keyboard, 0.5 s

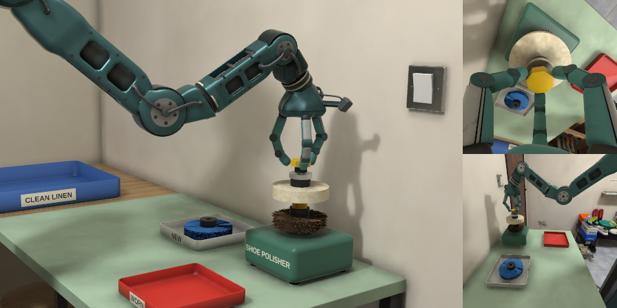R 147 244 1340, 1 100 0, -81 1 -59, 41, tips 0 -29 152, 25 14 152, -25 15 152. Base. Camera 479, 0 17 99, 100 -1 0

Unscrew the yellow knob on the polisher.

> r1 q41 x22 thumb 0 25 -12 index -31 -18 -20 middle 30 -18 -19
